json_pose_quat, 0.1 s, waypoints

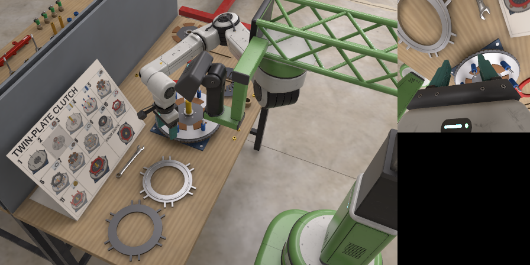R 684 46 128, 0 0 -100, 90 -44 0, 64. Base. Camera 205 811 1250, 26 -56 -79, -91 -42 0
{"arm": {"position": [0.684, 0.046, 0.128], "rotation": [0.000, 0.849, 0.528, -0.002], "gripper": 0.064}, "base": [0.000, 0.000, 0.000]}

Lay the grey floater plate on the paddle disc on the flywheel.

{"arm": {"position": [0.685, 0.093, 0.117], "rotation": [0.000, 0.710, 0.705, -0.002]}}
